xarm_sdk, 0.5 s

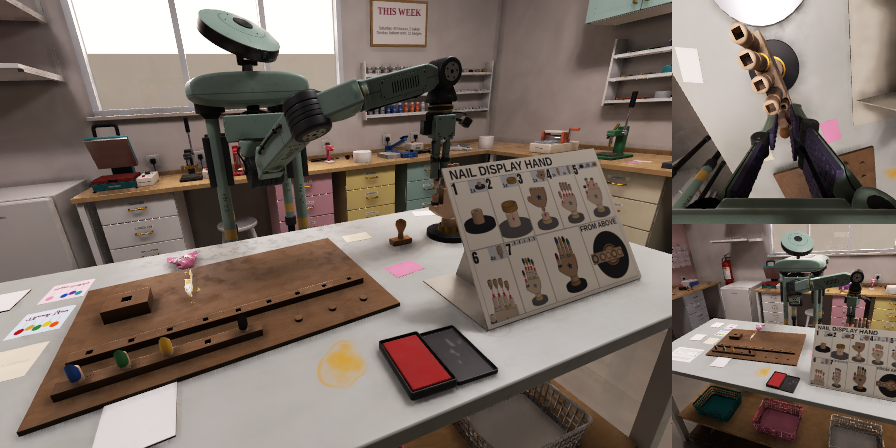R 562 426 207, 0 0 -100, 97 -26 0, 15. Base. Camera 1282 -126 378, -89 31 -34, 34 94 -6
arm.set_servo_cartesian([561.8, 425.8, 207.1, -180.0, 0.2, 75.0])
arm.set_gripper_position(105)
base.move(0.0, 0.0, 0.0)

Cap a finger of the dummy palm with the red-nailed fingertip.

arm.set_servo_cartesian([561.1, 426.3, 181.2, -179.9, 0.1, 75.1])
arm.set_gripper_position(2)
